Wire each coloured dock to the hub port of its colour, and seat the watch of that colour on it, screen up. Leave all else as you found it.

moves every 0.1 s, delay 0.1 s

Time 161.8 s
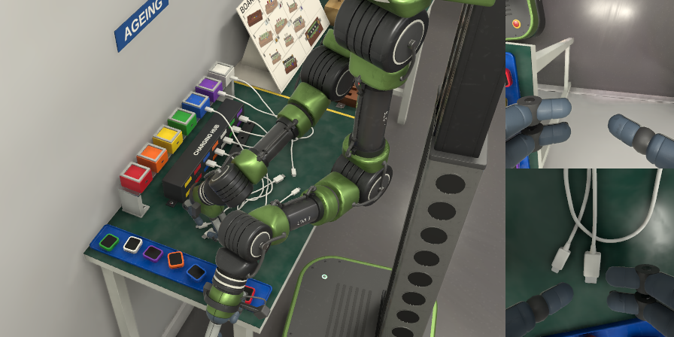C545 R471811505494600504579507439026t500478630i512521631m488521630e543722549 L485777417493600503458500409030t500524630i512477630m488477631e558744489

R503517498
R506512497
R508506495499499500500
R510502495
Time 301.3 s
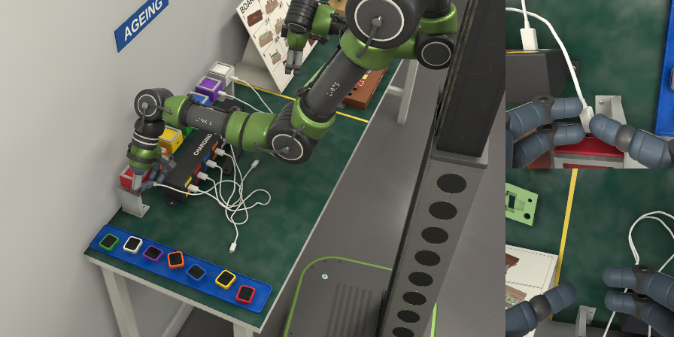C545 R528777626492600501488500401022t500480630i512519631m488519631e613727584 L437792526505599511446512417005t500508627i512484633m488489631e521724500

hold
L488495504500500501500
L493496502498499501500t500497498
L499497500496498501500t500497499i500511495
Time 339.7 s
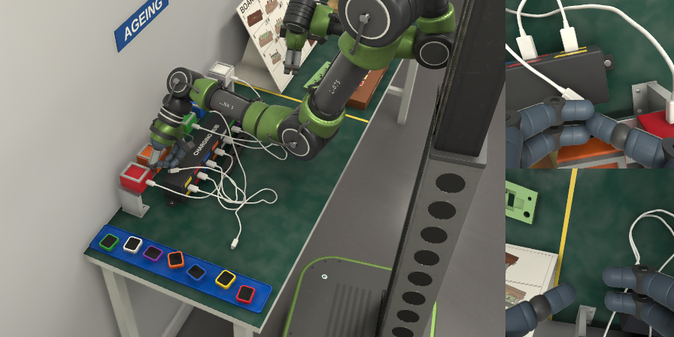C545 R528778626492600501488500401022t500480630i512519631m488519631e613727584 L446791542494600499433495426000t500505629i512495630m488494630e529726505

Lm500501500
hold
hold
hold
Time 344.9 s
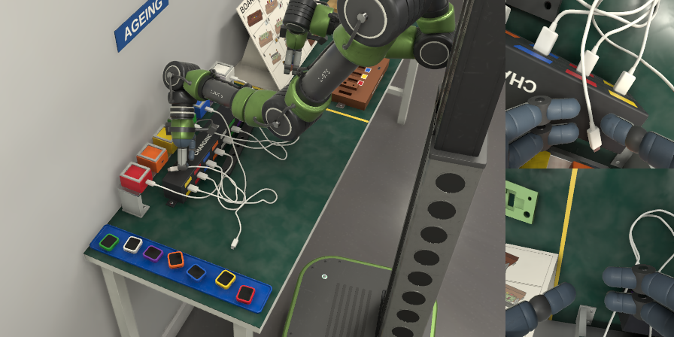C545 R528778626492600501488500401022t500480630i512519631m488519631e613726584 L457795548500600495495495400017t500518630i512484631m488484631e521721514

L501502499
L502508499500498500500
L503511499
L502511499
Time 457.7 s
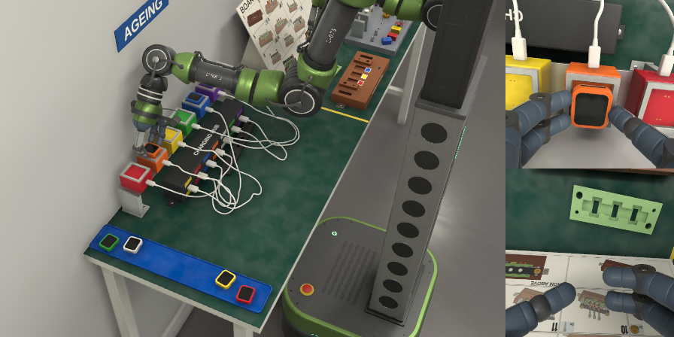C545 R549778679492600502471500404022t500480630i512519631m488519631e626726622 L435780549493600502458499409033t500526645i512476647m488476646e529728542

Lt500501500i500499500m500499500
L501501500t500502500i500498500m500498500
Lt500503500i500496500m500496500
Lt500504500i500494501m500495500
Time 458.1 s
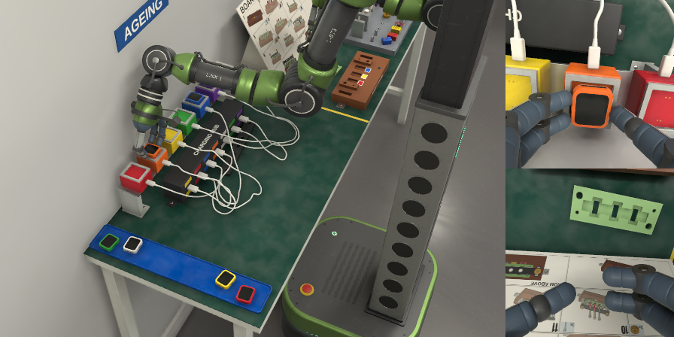C545 R549778679492600502471500404022t500480630i512519631m488519631e626727623 L435780549493600503458499409036t500528646i512476646m488475647e529728542

Lt500505500i500492501m500495500
Lt500503500i500491501
Li500494500
Li500499500
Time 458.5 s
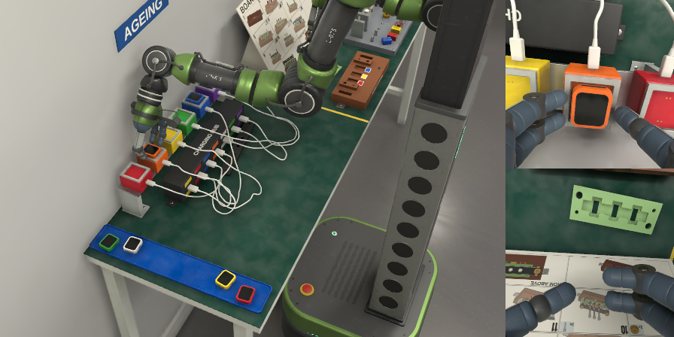C545 R549778679492600502471500404022t500480630i512519631m488519631e626727623 L435781549493600502458499409047t500532646i512468647m488469647e529728542

hold
hold
L508488496
L515478493500497500500
L522476488500485500500
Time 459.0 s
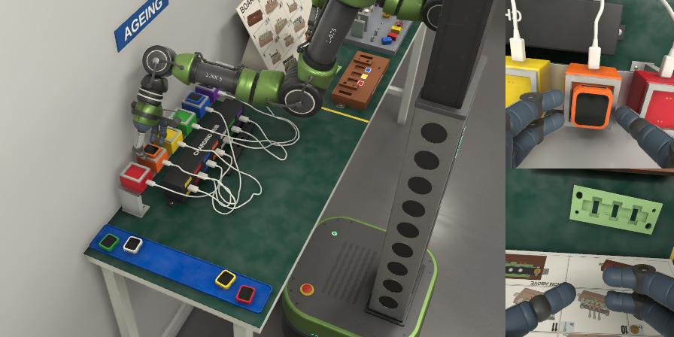C545 R549778679492600502471500404022t500480630i512519631m488519631e626727622 L437778548493600502459499409046t500532646i512468647m488469647e531728541

L525482484500470500500
L521491479500459500500
L513496475500455500500
L504500473501455503500
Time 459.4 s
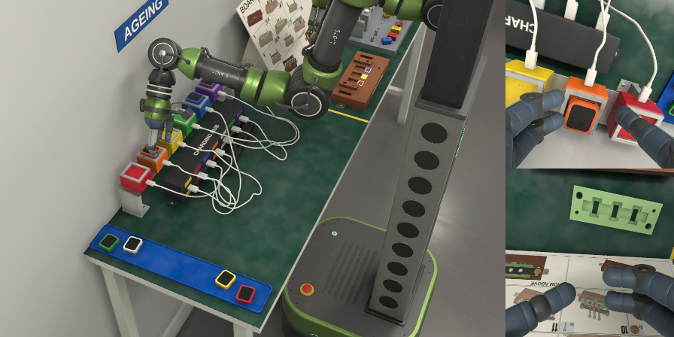C545 R549777679492600502471500404022t500480630i512519631m488519631e626727623 L443774543492600500490500400046t500532646i512468647m488469647e532729540

L498503472502456506500
L495504472503457513500
L494504473505459518500
L494504475507460520500
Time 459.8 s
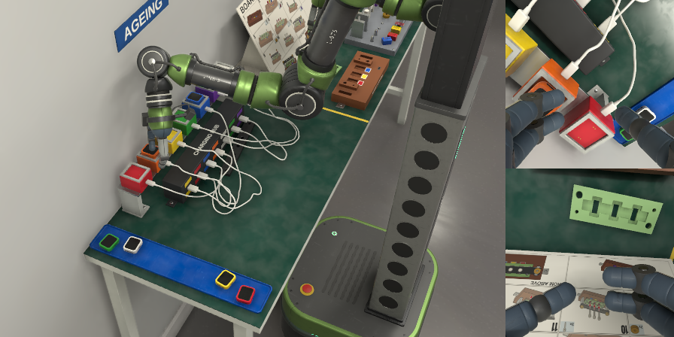C545 R549778679492600502471500404022t500480630i512519631m488519631e626727623 L442775534484599497540504408046t500532646i512468647m488469647e529728539

L495503477510460520500
L494503480512459519500
L495503481513459517500
L494503483514458515500
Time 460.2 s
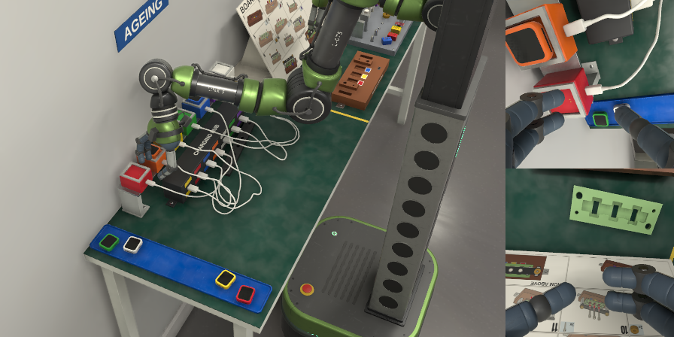C545 R549777679492600502471500404022t500480630i512519631m488519631e626727623 L439776526463593496573526437046t500532646i512469647m488469647e533729536

L495503484515458513500
L496503485516458511500
L496502485516457508500
L496502485517457506500
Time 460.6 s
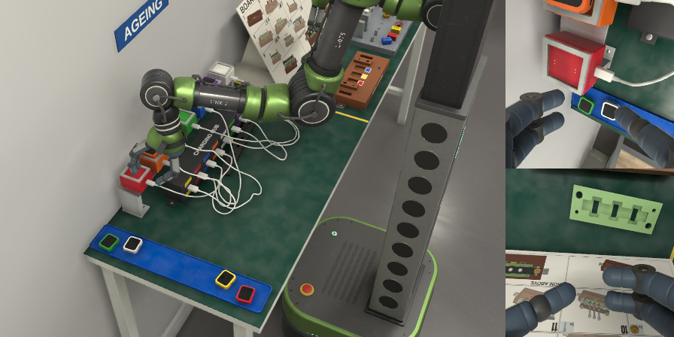C545 R549778679492600502471500404022t500480630i512519631m488519631e626727623 L437777521453588491588546484046t500532646i512469647m488469647e533729534

L495501486517457503500
L494501486517457500500
L494501486517457497500
L494501485517457494500
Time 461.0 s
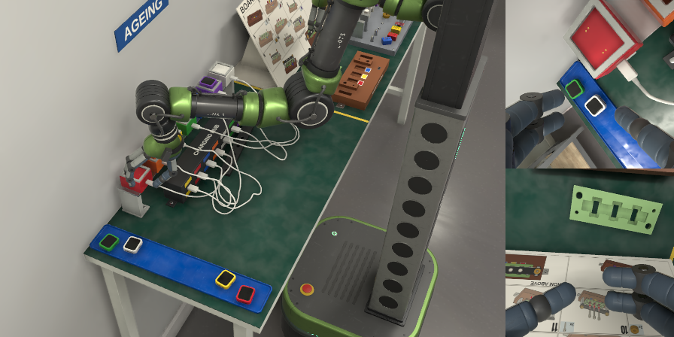C545 R549778679492600502471500404022t500480630i512519631m488519631e626727623 L435778516456589485581546536046t500532646i512469647m488469647e529728531

L494501484517458492500
L493501483517459488500
L493502482517460485500
L491502481516462480500
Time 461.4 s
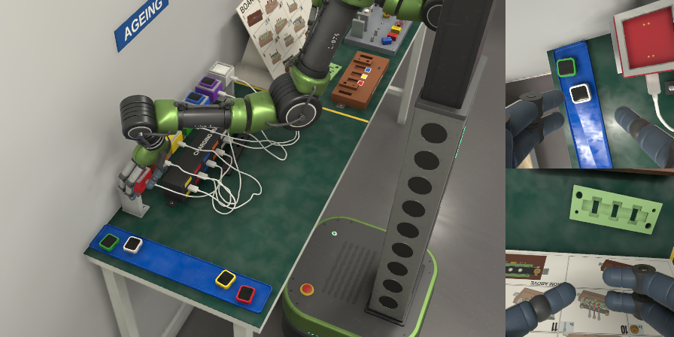C545 R549777679492600502471500404022t500480630i512519631m488519631e626727623 L432779510477596486553524582046t500532646i512469647m488469647e519724526

L491502480514463477500
L490503479512463479500
L491504479509461484500
L493507480506459491500
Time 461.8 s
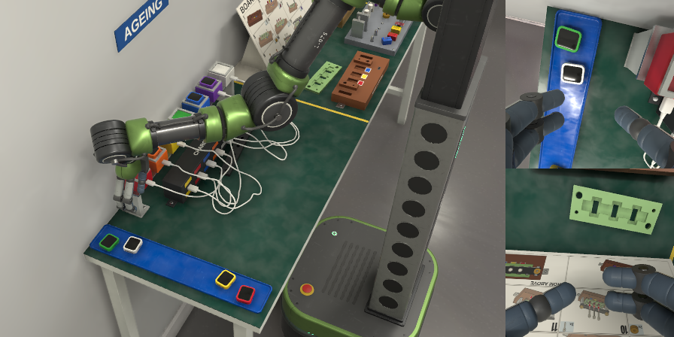C545 R549777678492600502471500404022t500480630i512519631m488519631e626727622 L429781504502600496521504598046t500532646i512469647m488469647e505716518

L495509482503456497500
L496513484501455500500
L497517487500454501500
L498521491499454500500
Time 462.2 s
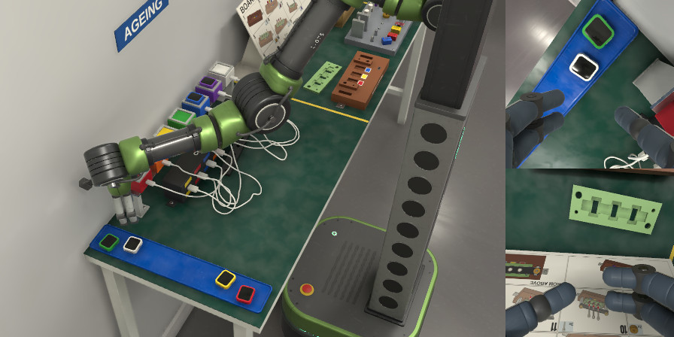C545 R549777678492600502471500404022t500480630i512519631m488519631e626726622 L427784498508600503471500596046t500532646i512469647m488469647e507717515

L499524494499453500500
L500527497499453500500
L501529499499454501500
L501531500500460501500
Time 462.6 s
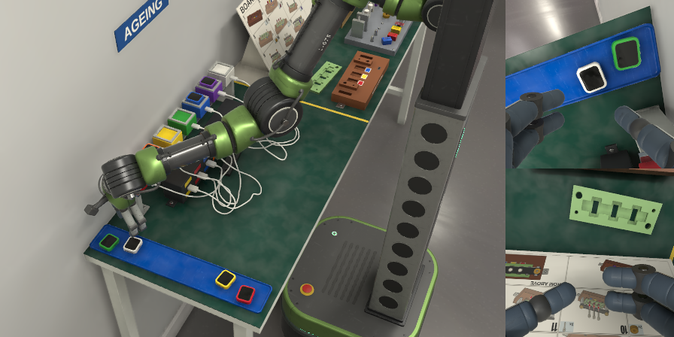C545 R549777678492600502471500404022t500480630i512519631m488519631e626727623 L426794496506600506421501562046t500532646i512469647m488469647e514721517

L502531500499468501500
L501523500499480501500
L502513500499490501500
hold
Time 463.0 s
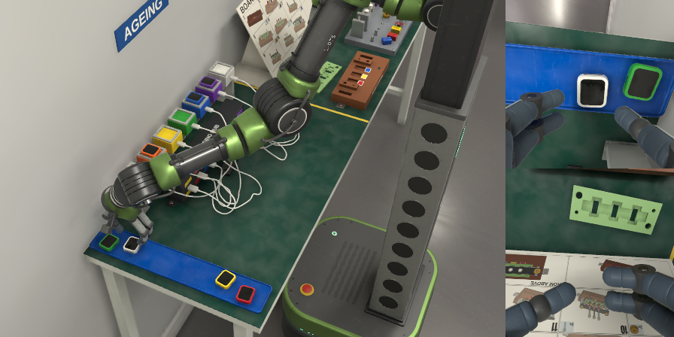C545 R549777678492600502471500404022t500480630i512519631m488519631e626727623 L426803496503600507407501537046t500532646i512469647m488469647e517723519

hold
hold
L501507501
L501515502500499500500
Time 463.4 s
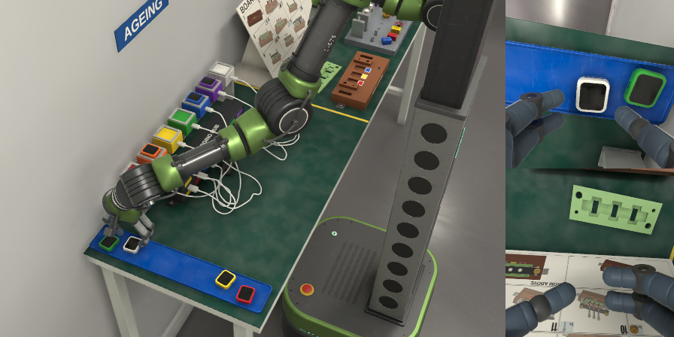C545 R549777678492600502471500404022t500480630i512519631m488519631e626727623 L426804496503600507407500536046t500532646i512469647m488469647e517723520

L501518502
L501516501
L501512501
L501508501
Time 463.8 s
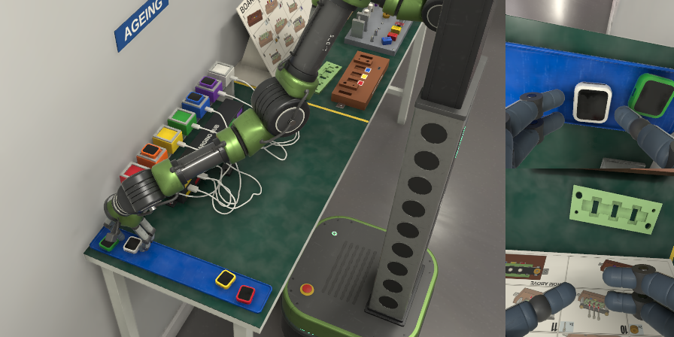C545 R549777678492600502471500404022t500480630i512519631m488519631e626727623 L426809496503600507406500535046t500532646i512469647m488469647e515722519

L501504501
hold
hold
L501499500t500496500i500505500m500504500
Lt500495500m500505500
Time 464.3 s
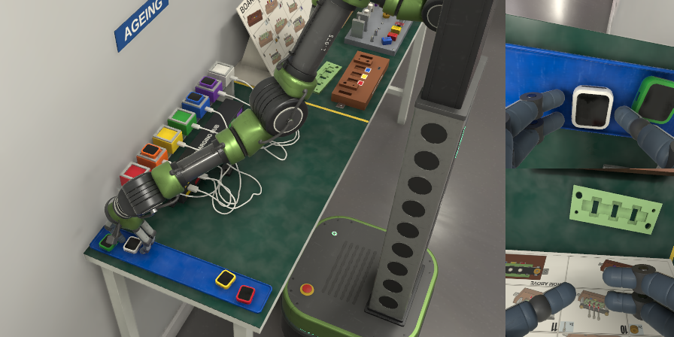C545 R549777678492600502471500404022t500480630i512519631m488519631e626727623 L426811497503600507406500535046t500532646i512469647m488469647e514721519

Lt500495500i500506500m500505500
Lt500495500i500506500m500505500
Lt500495500i500506500m500505500
Lt500495500i500506500m500505500
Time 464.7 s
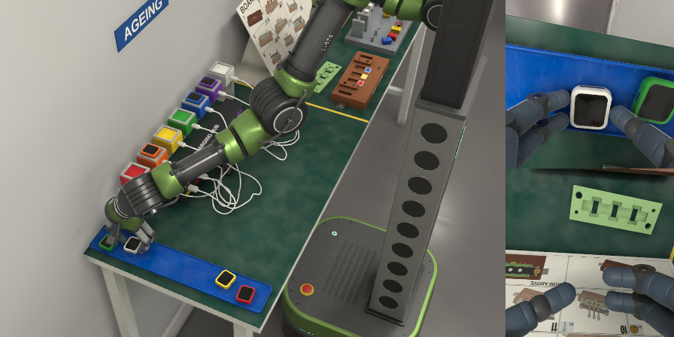C545 R549777678492600502471500404022t500480630i512519631m488519631e626727623 L426811496503600507406500535035t500526646i512475647m488475647e514721518

Lt500498499i500502499m500501499
Lt500495498i500504498m500503499
Lt500494498i500505498m500504499
hold
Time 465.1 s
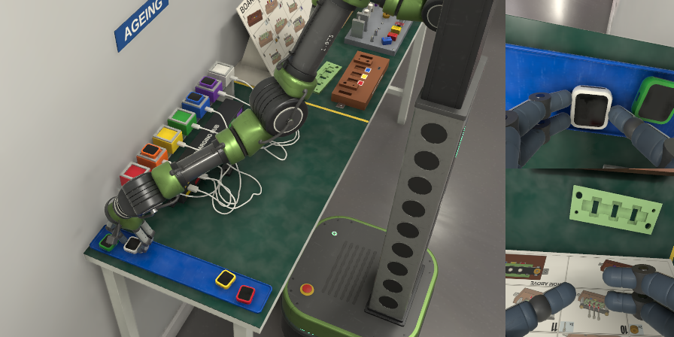C545 R549777678492600502471500404022t500480630i512519631m488519631e626727623 L426811496503600507406500535033t500525645i512476647m488475646e514721518

hold
L501494500
L501488500
L501478501
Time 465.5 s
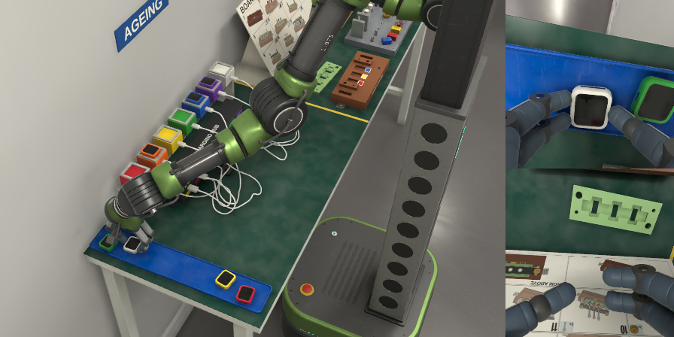C545 R549777678492600502471500404022t500480630i512519631m488519631e626727623 L426809496503600507406500535033t500525645i512476647m488476647e515721519

L502467501500503500500
L502453501500513500500
L501442501500524500500
L502434502500535500500
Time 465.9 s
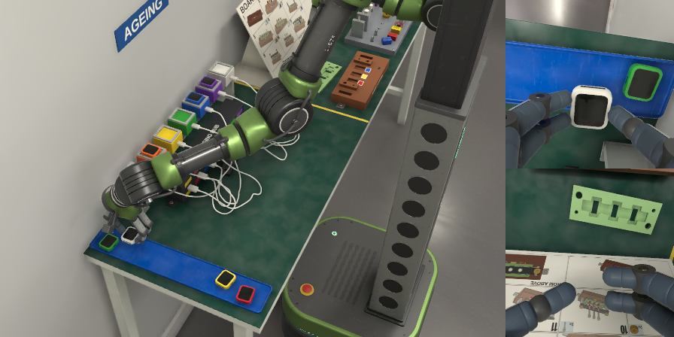C545 R549777678492600502471500404022t500480630i512519631m488519631e626727623 L426793497504600506413500550033t500525645i512476647m488476647e517723520

L504433506501542500500
L509442518501546500500
L515457533501547500500
L520475546500547499500
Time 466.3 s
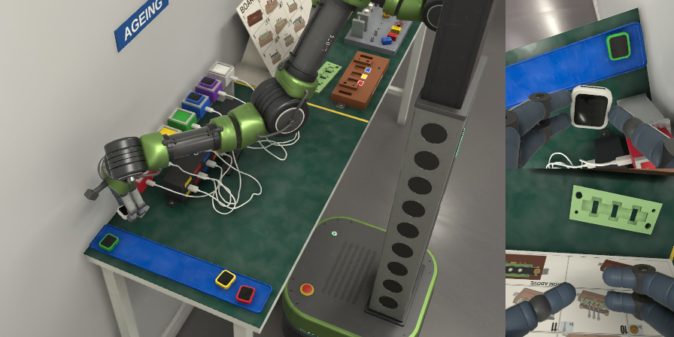C545 R549777678492600502471500404022t500480630i512519631m488519631e626727623 L428777501506600504444500583033t500525645i512476647m488476647e515722519

L523487552500547499500
L523495553500548499500
L524498553500548501500
L525499555498545508500
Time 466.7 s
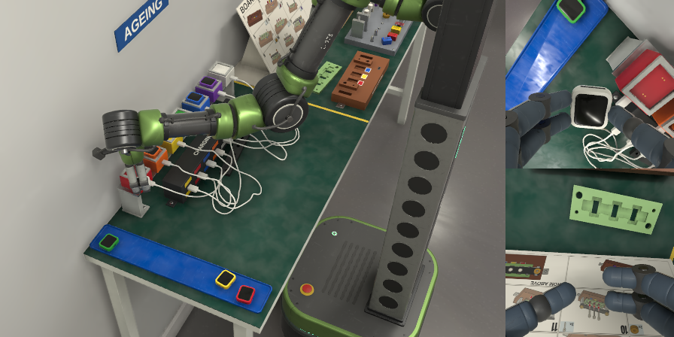C545 R549778679492600502471500404022t500480630i512519631m488519631e626727623 L436774518507600499495501600033t500525645i512476647m488476647e516723525

L527499557497541516500
L528499557495539521500
L528498554494540522500
L526498551493541521500
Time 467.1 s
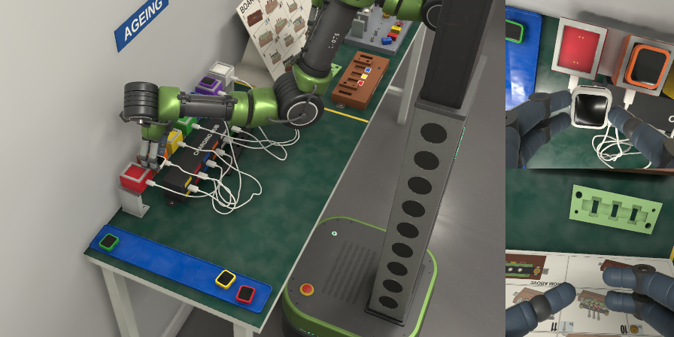C545 R549777678492600502471500404022t500480630i512519631m488519631e626726623 L444774537485599495540510591033t500525645i512476647m488476647e530728533

L523499548492541519500
L521500544490541518500
L520500542489542516500
L519500539488543514500
